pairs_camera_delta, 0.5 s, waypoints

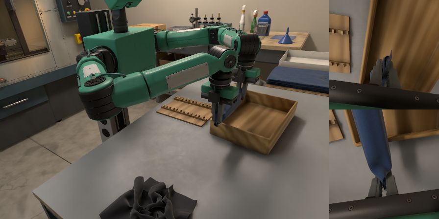R 183 30 742, 5 88 47, 77 27 -58, 8. L 312 -55 876, 6 88 48, 78 25 -57, 9. Base. Camera 514, -6 -88 -48

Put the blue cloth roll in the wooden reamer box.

R: position x=+84 y=-14 z=+13 rotation rx=+0.3 ry=+1.1 rz=+0.1 grip=-4 | L: position x=+83 y=-12 z=+7 rotation rx=-0.3 ry=+1.5 rz=+0.7 grip=-4
